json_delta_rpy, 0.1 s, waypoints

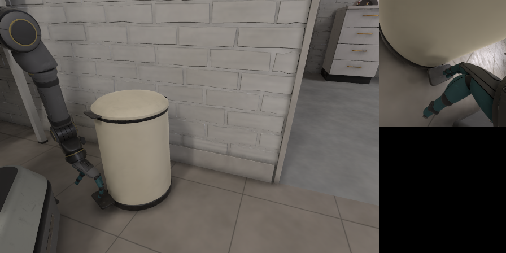R 331 206 75, -26 9 -96, 72 -64 -26, 81, tips 13 -11 103, 18 89 104, 3 90 105. Camera 405 -489 599, 37 83 -43, 91 -41 0

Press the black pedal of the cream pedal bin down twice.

{"arm": {"position": {"x": 0.0, "y": 0.0, "z": -12.4}, "rotation": {"roll": 0.3, "pitch": 0.2, "yaw": 0.2}, "thumb": {"thumb_x": -0.1, "thumb_y": 0.2, "thumb_z": 0.1}, "index": {"index_x": -0.1, "index_y": -0.1, "index_z": 0.0}, "middle": {"middle_x": 0.2, "middle_y": -0.7, "middle_z": 0.0}}}
